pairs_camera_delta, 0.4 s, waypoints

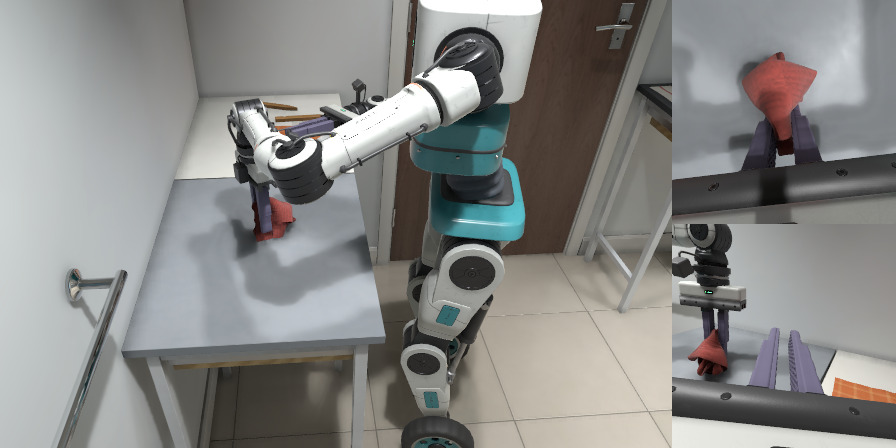R -108 -224 1332, -85 32 -43, -53 -41 74, 14. L -163 -1 1215, 4 84 55, 49 46 -74, 17. Base. Camera 1564, 0 -80 -60

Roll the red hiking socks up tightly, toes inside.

R: position x=-1 y=+1 z=-1 rotation rx=+0.2 ry=-0.2 rz=+0.1 grip=+36 | L: position x=+0 y=+0 z=+0 rotation rx=-0.4 ry=+0.1 rz=-0.2 grip=+47 | base forward=+0 left=+0 turn_left=+0.0
